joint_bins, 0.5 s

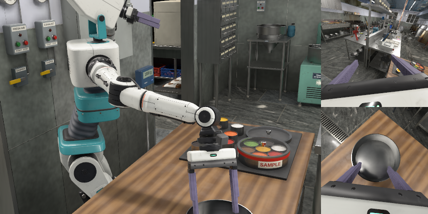R joints 59 90 -68 46 -104 71 59, 256 -873 48, -6 -39 -92, -99 15 0, 100. L joints 81 66 -15 134 -94 91 58, 415 231 454, 87 -34 -35, -26 -93 27, 128. Torso joints 348. Base. Camera -122 -1672 637, 26 91 -31, 96 -28 -3

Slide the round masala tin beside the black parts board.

122 141 124 160 131 128 150 199 128 128 128 128 128 128 128 255 128 128 128 128
